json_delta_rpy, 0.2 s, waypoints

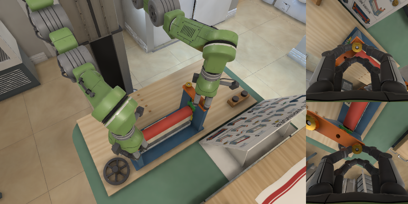R 639 -152 228, 0 0 -100, 84 54 0, 17, tips 19 -16 145, 18 17 146, -18 4 145, -18 -4 145. L 613 151 228, 0 0 -100, 66 -75 0, 17, tips 19 16 145, 18 -17 145, -18 -4 145, -18 4 144. Base. Camera 851 -181 800, -48 26 -83, 51 86 -3

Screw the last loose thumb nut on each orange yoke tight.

{"right": {"position": {"x": -1.2, "y": -1.1, "z": 1.2}, "rotation": {"roll": 0.0, "pitch": 0.1, "yaw": -6.4}, "grip": 0.01, "thumb": {"thumb_x": 0.1, "thumb_y": 35.2, "thumb_z": -22.1}, "index": {"index_x": 0.0, "index_y": -48.6, "index_z": -35.5}, "middle": {"middle_x": 0.0, "middle_y": -43.4, "middle_z": -39.8}, "ring": {"ring_x": 0.0, "ring_y": 43.4, "ring_z": -39.7}}, "left": {"position": {"x": -0.9, "y": 1.8, "z": 1.2}, "rotation": {"roll": 0.2, "pitch": -0.1, "yaw": -6.5}, "grip": 0.02, "thumb": {"thumb_x": -0.6, "thumb_y": -35.8, "thumb_z": -22.9}, "index": {"index_x": 0.0, "index_y": 47.8, "index_z": -35.9}, "middle": {"middle_x": 0.0, "middle_y": 43.6, "middle_z": -40.0}, "ring": {"ring_x": 0.0, "ring_y": -43.7, "ring_z": -39.0}}, "base": {"forward": 0.4, "left": -0.5, "turn_left": 0.0}}
